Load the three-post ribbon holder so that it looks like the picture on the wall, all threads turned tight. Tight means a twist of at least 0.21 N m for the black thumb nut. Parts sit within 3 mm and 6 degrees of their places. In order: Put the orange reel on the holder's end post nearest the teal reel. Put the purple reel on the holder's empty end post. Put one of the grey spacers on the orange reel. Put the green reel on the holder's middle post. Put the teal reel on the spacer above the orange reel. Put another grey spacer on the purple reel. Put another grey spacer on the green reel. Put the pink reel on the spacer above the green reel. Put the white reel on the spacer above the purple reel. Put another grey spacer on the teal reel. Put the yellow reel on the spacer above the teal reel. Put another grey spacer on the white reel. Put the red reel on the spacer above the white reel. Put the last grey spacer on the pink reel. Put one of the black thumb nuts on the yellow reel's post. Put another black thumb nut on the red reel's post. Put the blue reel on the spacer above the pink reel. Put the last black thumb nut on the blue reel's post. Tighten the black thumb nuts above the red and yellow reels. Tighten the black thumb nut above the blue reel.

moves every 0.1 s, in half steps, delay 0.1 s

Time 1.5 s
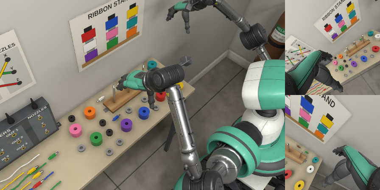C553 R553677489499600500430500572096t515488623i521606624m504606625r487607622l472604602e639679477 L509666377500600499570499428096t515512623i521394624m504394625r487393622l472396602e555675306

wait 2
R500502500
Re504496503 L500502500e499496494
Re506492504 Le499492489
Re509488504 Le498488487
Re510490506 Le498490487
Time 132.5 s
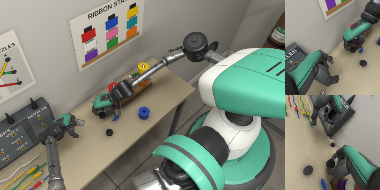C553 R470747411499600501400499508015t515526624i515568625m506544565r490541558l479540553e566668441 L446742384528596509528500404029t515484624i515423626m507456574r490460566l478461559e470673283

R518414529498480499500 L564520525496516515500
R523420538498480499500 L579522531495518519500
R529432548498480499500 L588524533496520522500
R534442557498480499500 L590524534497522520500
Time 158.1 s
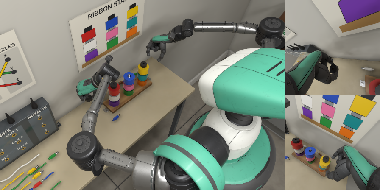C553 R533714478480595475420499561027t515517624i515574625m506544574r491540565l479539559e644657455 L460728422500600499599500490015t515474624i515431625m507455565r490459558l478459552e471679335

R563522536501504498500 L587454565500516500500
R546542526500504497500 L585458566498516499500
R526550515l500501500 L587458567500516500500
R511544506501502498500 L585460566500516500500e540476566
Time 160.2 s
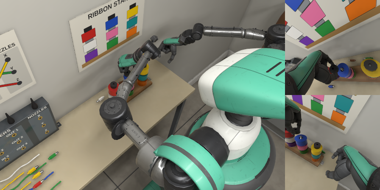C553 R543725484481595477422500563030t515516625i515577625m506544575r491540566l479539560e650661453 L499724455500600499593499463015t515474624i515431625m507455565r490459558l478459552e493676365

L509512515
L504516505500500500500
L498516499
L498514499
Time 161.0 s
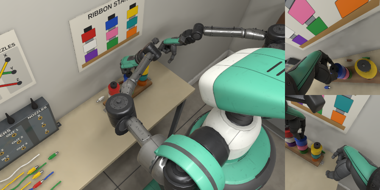C553 R544725485481595477422500563030t515516625i515577625m506544575r491540566l479539560e650661453 L500730457500600498593499463016t515474624i515432625m507455565r490459558l478459552e495676367

hold
hold
hold
L500500500500544500500
L498500499498590499500e433496443
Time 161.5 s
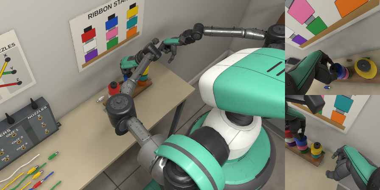C553 R544725485481595477422500563030t515516625i515577625m506544575r491540566l479539560e650661453 L500730457500600499592500461016t515474624i515431625m507455565r490459558l478459552e495676367

L498500496500614497500
L498500499500616497500
L500500500501610498500e456498448
L500500500501602498500e472490468
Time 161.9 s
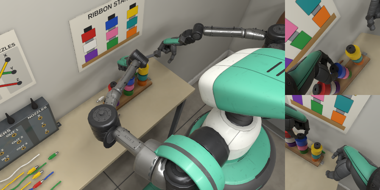C553 R543725484481595477422500563030t515516625i515577625m506544575r491540566l479539560e650661453 L500730457500600497538498408016t516474624i515431625m507455565r490459558l478459552e483676356

L497498500502596497500
L497498500502592497500t498493499i501507498r500499499
R500500500 L499498502502592497500
L498500503501594498500
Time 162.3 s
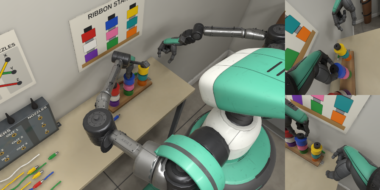C553 R544725484481595477422500563030t515516625i515577625m506544575r491540566l479539560e650661453 L500730457499600498473498404016t516474624i515432625m507455565r490458557l478459552e480676351

L498500503498594499500t498493499
L499498502500572497500t499497500i501503500
L502498501501538498500t500501500i500500501
Li500499500
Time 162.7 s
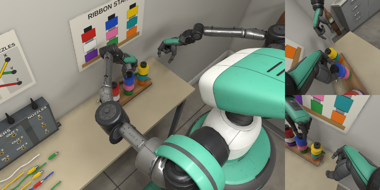C553 R544725485481595477422500563030t515516625i515577625m506544575r491540566l479539560e650661453 L500730457500600498426499433017t516475625i515431625m507455565r490458557l478459552e489678361

Lt500501499i500498499
Lt500501499i500497499
Lt500503500i500496500
Lt499507500i500494501m500501504r500501504l501502502
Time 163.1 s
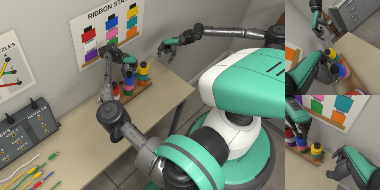C553 R543725484481595477422500563030t515516625i515577625m506544575r491540566l479539560e650661453 L500730457500600499425499434020t516477624i515429624m507455565r490458557l478459552e490678362

Lm500500506l501502503
Li500497500m500500506l500501505
Lm500500505r500502503l500500504
Li500499500r500502503l500500503
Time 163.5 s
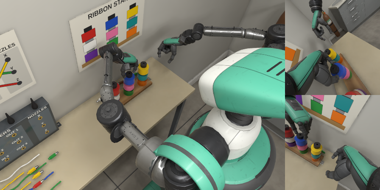C553 R544725485481595477422500563030t515516625i515577625m506544575r491540566l479539560e650661453 L500730457500600498425499434028t515483624i515424625m507456571r490459561l478461556e490678362

Lm500501502r500501503
L500480500l500500502
L500450500r500500502
L500446500r500500502
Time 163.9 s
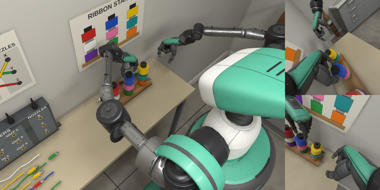C553 R544725485481595477422500563030t515516625i515577625m506544575r491540566l479539560e650661453 L500726457500600498425499434029t515483624i515423625m507457574r490461565l478461559e489676362

L501470498m500500501r500499501
hold
hold
hold
Lt500501501i500498501m500500501
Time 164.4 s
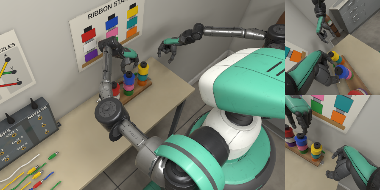C553 R544725485481595477422500563030t515516625i515577625m506544575r491540566l479539560e650661453 L500722457500600498425499434029t515483624i515423625m507457575r490460566l478461559e488675362

Lt500508501i502490501m499498513
Lt500518501i504484501m498483536
Lt500524499i506478499m499460546
Lt500520498i506481498m501446534
Li505489498m502458514
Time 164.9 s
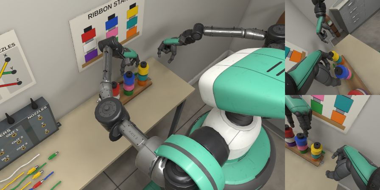C553 R544725484481595477422500563030t515516625i515577625m506544575r491540566l479539560e650661453 L500722457500600498425499434063t515501626i519405627m505441612r490460566l478461559e489675362

Lt500504499m501476501
Lm500489499
hold
Rt500499500i500502501 Lm500497500
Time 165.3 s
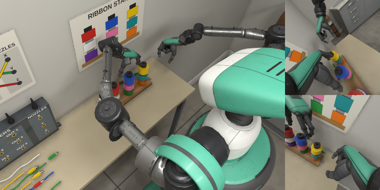C553 R544725485481595477422500563030t515516625i515577625m506544575r491540566l479539560e650661453 L500722457500600498425499434096t515512623i524394624m506397625r490460566l478461559e489675362

Rt500493501i501510501m500500511
Rt500483501i504518501m499514535
Rt501481500i505522499m499545547
Rt501482497i506518497m501554535
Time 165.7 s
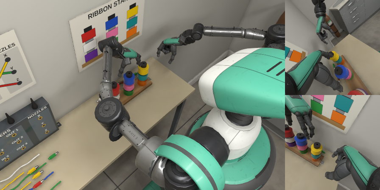C553 R544725485481595477422500563043t515508626i516588627m506544590r491540566l479539560e650661453 L500722457500600498425499434096t515512623i524394624m506394625r490460566l478461559e489675362

Rt500487497i505510497m501542514
Rm501519502
Rm500511500
Ri501504499m500507500
